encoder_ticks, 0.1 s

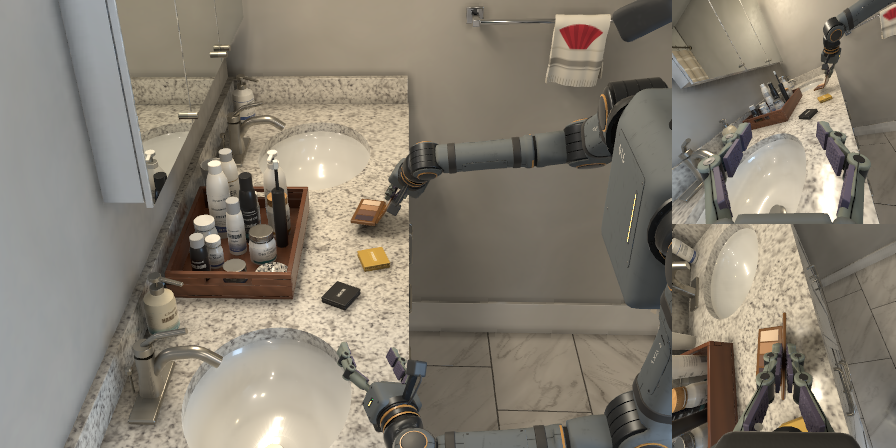R joints -6 52 90 12 -68 122, 471 -613 90, 30 -60 -74, -84 20 -50, 4. L joints 2 -3 81 92 -70 -123, 506 -20 139, 35 -94 4, -85 -34 -41, 84. Torso joints 890. Camera 446 1049 1106, 8 -83 -55, -100 -7 -4
1981,2640,3072,2181,1278,3436,4,2066,2012,2968,3100,1257,647,84,890

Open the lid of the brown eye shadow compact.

1996,2594,3021,2124,1305,3424,0,2066,2012,2968,3101,1256,646,84,890
